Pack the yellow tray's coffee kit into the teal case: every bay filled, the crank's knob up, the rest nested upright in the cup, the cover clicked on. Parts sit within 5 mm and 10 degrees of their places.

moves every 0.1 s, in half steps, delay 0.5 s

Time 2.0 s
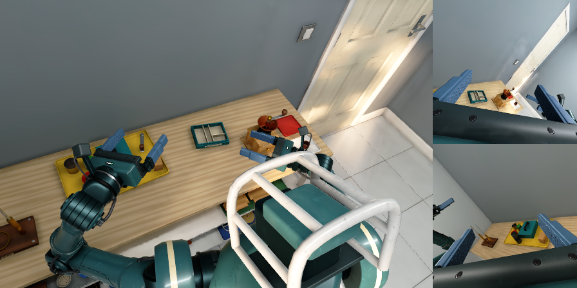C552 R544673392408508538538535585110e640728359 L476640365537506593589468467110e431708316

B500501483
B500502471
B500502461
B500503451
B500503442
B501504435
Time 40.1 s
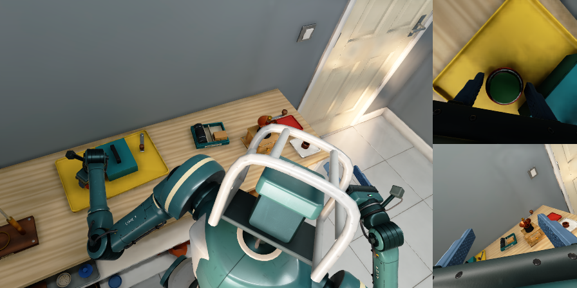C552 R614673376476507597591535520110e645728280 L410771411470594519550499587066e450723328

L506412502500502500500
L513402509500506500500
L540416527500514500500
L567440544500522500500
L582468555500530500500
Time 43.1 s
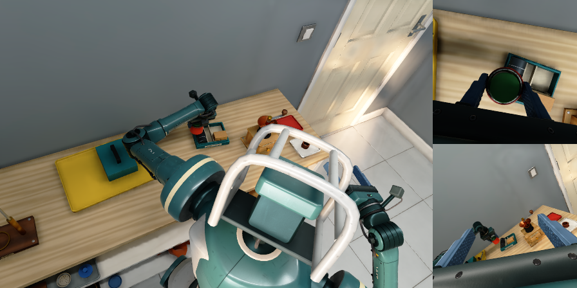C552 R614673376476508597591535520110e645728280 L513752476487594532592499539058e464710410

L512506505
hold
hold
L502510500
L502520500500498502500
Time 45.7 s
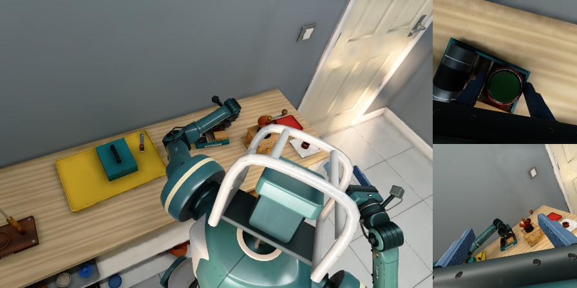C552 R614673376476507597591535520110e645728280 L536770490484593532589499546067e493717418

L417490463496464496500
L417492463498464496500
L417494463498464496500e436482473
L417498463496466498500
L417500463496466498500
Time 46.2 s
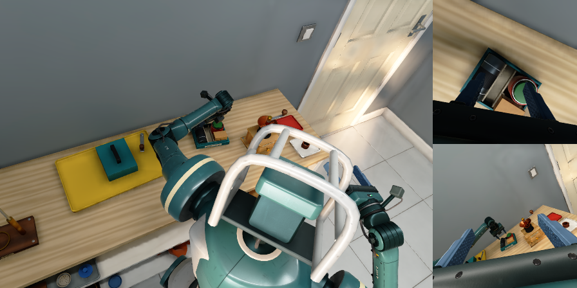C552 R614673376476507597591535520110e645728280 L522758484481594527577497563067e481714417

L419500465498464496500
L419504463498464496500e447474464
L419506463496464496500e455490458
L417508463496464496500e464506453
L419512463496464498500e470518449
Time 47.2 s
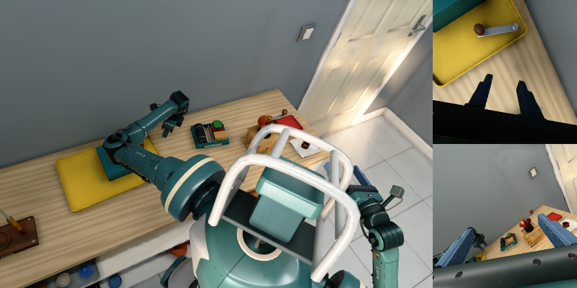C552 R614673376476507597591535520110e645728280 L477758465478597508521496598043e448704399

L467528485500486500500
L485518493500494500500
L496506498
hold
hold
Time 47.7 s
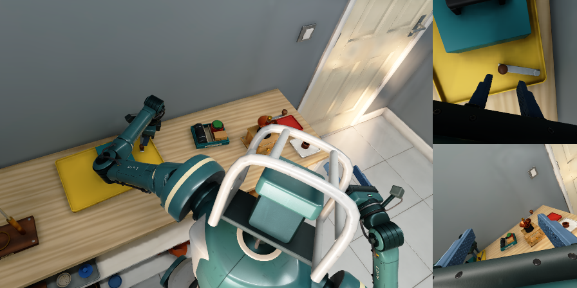C552 R614673375476507597591535520110e645728280 L457763456480598499489499599043e443710385

L502510500500500500490
L502522500
L500526500
L498524500
L500516500
L500506500
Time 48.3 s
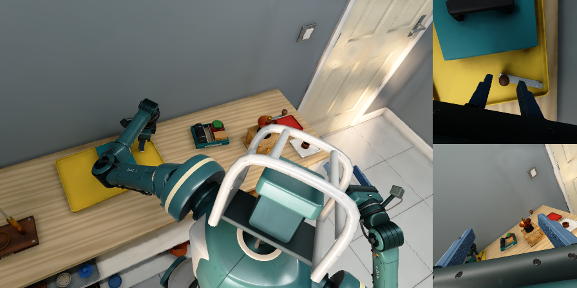C552 R614673376476507597591535520110e645728280 L454766454481598498485499599043e443712382

hold
L500500500500500502477
hold
L500500500500500500500
L500500500
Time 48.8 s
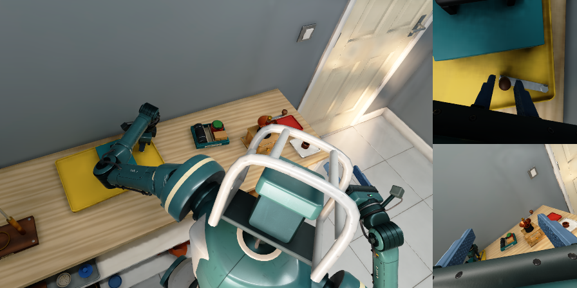C552 R614673376476507597591535520110e645728280 L454772454481598498485499599033e443714382

hold
hold
L509474507500504500500
L523448514500508500500
L552448528500518500500
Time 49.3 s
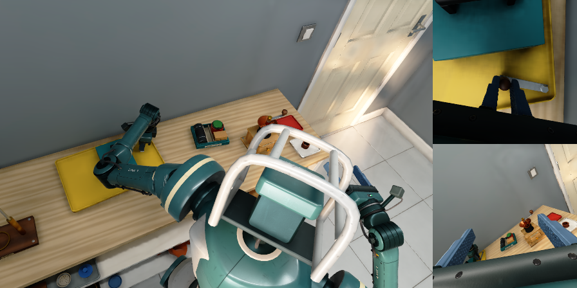C552 R614673376476507597591535520110e645728280 L454772454480598498485499599019e443714383

L577464542500530500500
L577474544500536500500
L565480537500536498500
L554486532500538498500
L548490528500538500500
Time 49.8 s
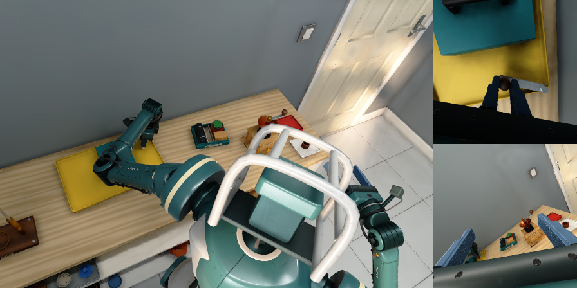C552 R614673375476507597591535520110e645728280 L457765456480598499489498599019e443712384

L544492526500538500500
L540492523500538498500
L536494521500538498500
L535496519500538500500
L532496521500538500500
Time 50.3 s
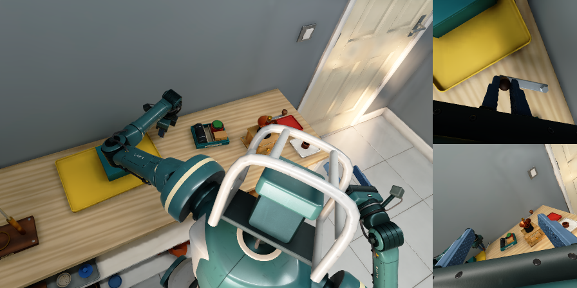C552 R614673375476507597591535520110e645728280 L475759466480598506523499597019e447705397

L531496519500538498500
L531496519502536498500
L531496517502536500500
L529498516500538500500
L527498514500538500500
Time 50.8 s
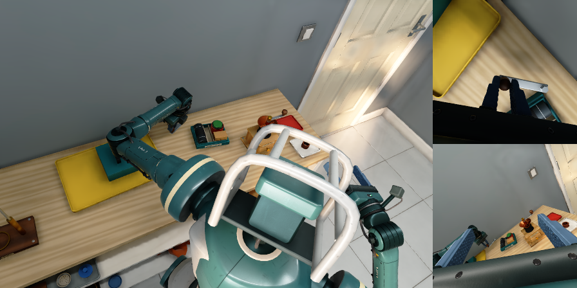C552 R614673376476507597591535520110e645728280 L486757472483598513557499582019e450700404

L527498514500538500500
L527498514500538500500
L525500514500538498500
L525500514500538498500
L525500512500536500500
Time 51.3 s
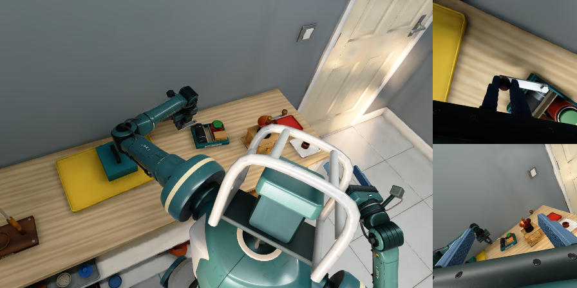C552 R614673376476507597591535520110e645728280 L494756477488598518582499557019e453699407

L525500512500536500500
L523500512500538500500
L521500512502538500500
L521500510502538500500
L523500510500538500500
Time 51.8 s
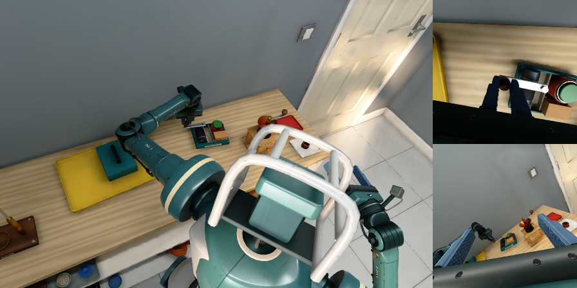C552 R614673376476507597591535520110e645728280 L501756481496598521597499525019e456700409

L523500512500538498500
L521500510500538498500
L519500510500536500500
L521500508500536500500
L521502508500538500500
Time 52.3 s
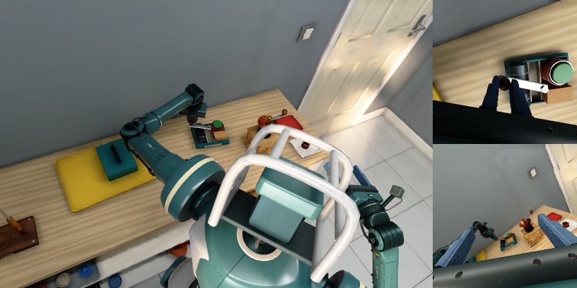C552 R614673376476507597591535520110e645728280 L507756483503597523599500489019e459702411

L519502510500538500500
L517502509500538500500
L519500508500538500500
L520500506500538500500
L517500507500536500500
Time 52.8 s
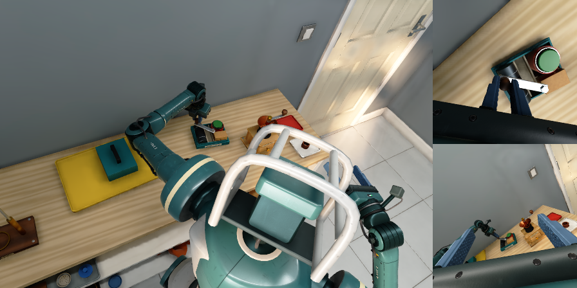C552 R614673376476508597591535520110e645728280 L513756486511597520589500455019e463704413

L519502508500536500500
L519502508500538500500
L517502507500538500500
L517502507500538500500
L515508507502534500500
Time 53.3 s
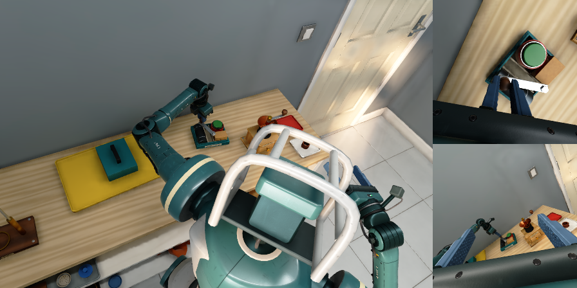C552 R614673376476507597591535520110e645728280 L518756488517597516567500426019e468705416

L514514505502528500500
L508510503500516500500
hold
L500500500
hold
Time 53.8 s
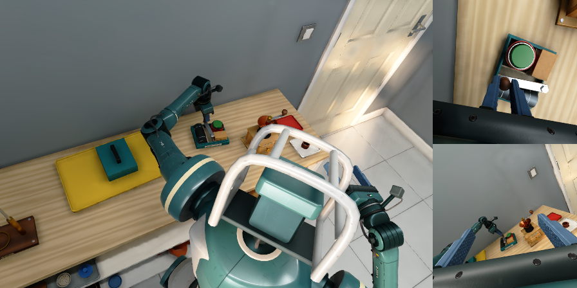C552 R614673376476507597591535520110e645728280 L523757490521597509537501407019e475706419

L500502500
L500508500
L500518500
L500522500e508514497
L500518500
L500516498
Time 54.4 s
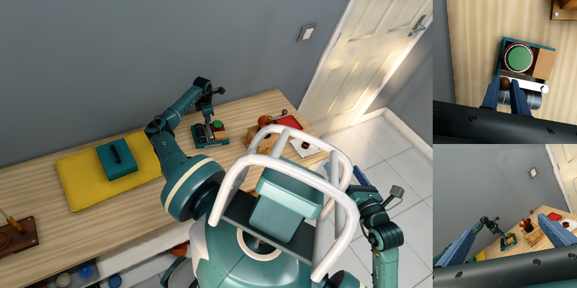C552 R614673376476507597591535520110e645728280 L524759491521597508528501404019e478706420

L500516500
L500516500
L500518500
L500520500
L500520500
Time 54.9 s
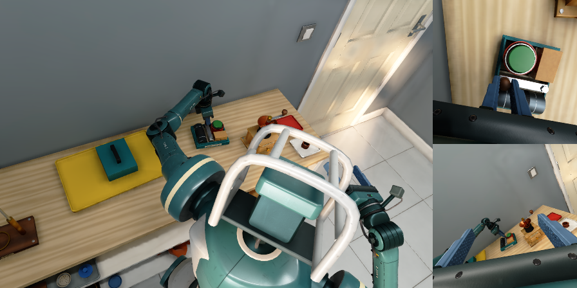C552 R614673376476508597591535520110e645728280 L524764491521597508528501404019e479709419

L500514500
L500510500500500500510
L500504500500500500509
hold
hold
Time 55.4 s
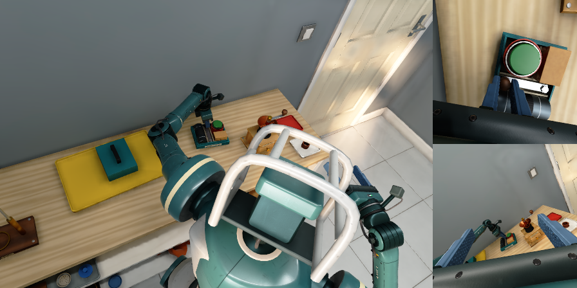C552 R614673376476507597591535520110e645728280 L524769491521597507528501404019e480710419

L498500500
hold
hold
hold
Le504508496
Le513520493
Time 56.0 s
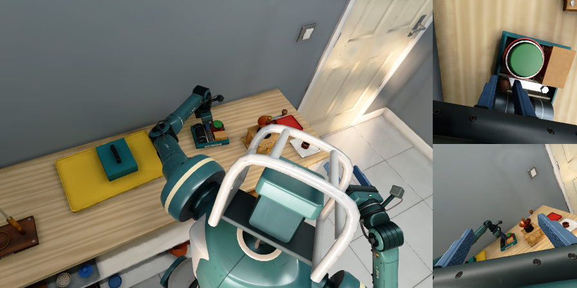C552 R614673376476507597591535520110e645728280 L524771491521597508528501404028e481711419

Le519526490
Le523528490
Le525528490
Le527528490
L502500500e529526490
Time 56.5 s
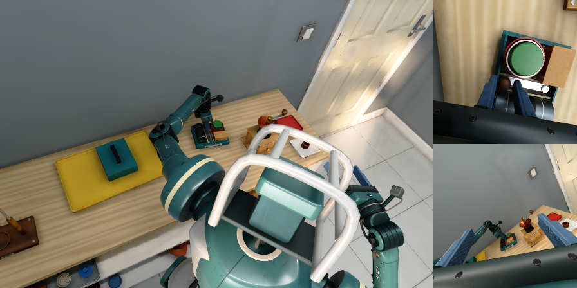C552 R614673376476507597591535520110e645728280 L524771491521597508528501404028e481712419

Le531522491
Le527516492
L500500500
hold
hold
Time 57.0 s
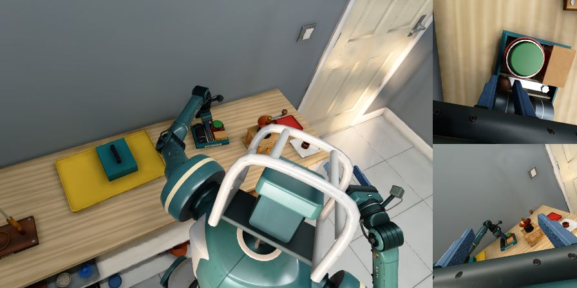C552 R614673376476508597591535520110e645728280 L524771491522597508528501404028e487719416

L498470498
L488444495
L460446479500496498500e443496487
L429466460500494498500
L414482449500494500500
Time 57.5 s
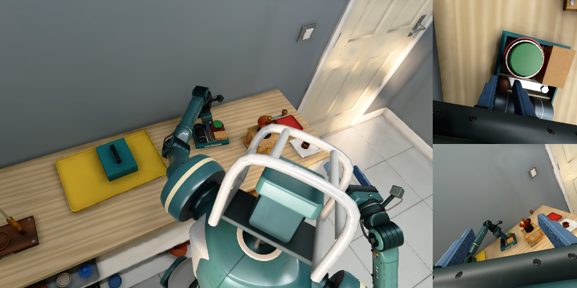C552 R614673376476507597591535520110e645728280 L524771491521597508528501404028e492722414

L410490446500494500540e422512445
L408492444498492498540e431512442
L406494446498492498540e437510441
L406494446500494500540e443508439
L406494446500494500540e451508438
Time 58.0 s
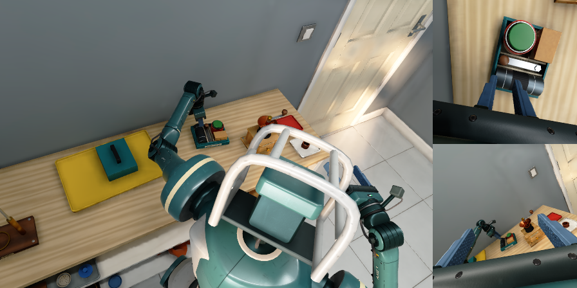C552 R614673376476507597591535520110e645728280 L513760485522597509530502405028e481722411

L406494444498492500540
L406496444498492500537e449492436
L406494446500492500500e453490436
L406494446500492500500e455486436
L408494446498492500500e457480438
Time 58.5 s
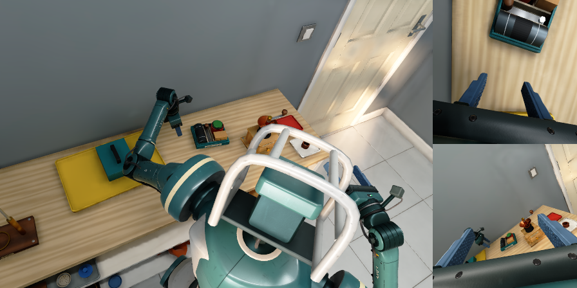C552 R614673376476507597591535520110e645728280 L489758471522597511536503407065e462725395

L408494446500494500500
L408494446500494500500
L408494446500492500500e472478446
L410494446500492500500e472472450
L416496449498494500500e481482458
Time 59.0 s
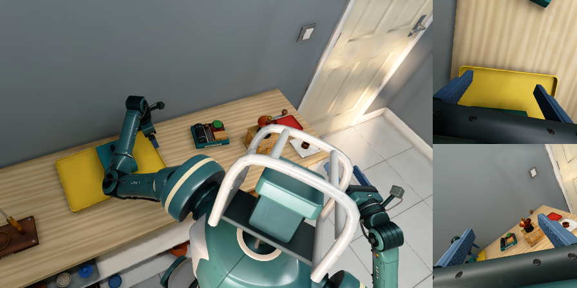C552 R614673375476507597591535520110e645728280 L463756456522597513543502410107e449724377

L437506465500496500500
L462518479500496500500
L483514491
hold
hold
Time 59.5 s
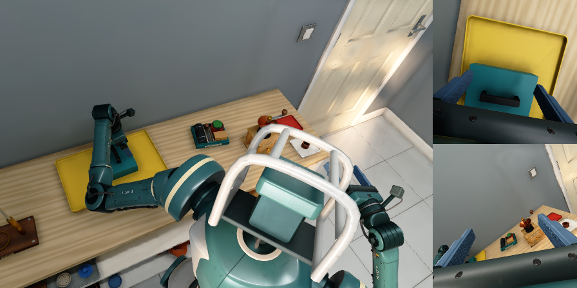C552 R614673375476507597591535520110e645728280 L438755442522597514548502413107e441719362

hold
L502520500500500500492
L502538500500500500490
L502540500
L500532500
L500520500
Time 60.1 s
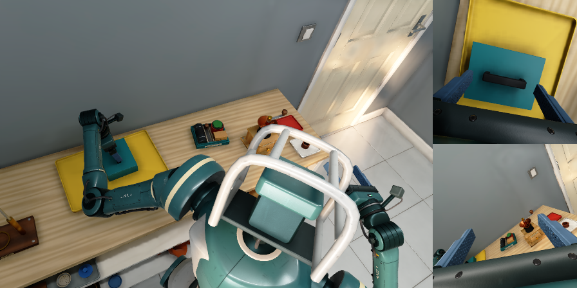C552 R614673376476507597591535520110e645728280 L431757438522597515550502414107e440718358

hold
L500502500
L500500500500502500477
hold
hold
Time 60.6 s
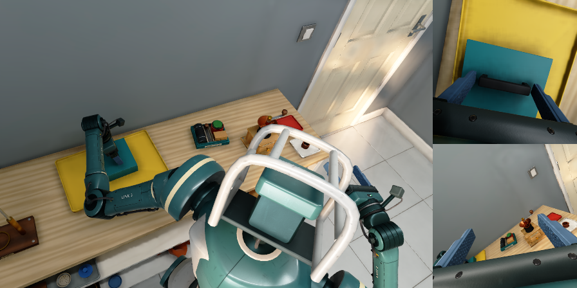C552 R614673376476507597591535520110e645728280 L431765438522597515550502414097e441720357

hold
L502496500500498500500
L510474505500496500500
L521452510500492500500
L550450524500480500500e507506515
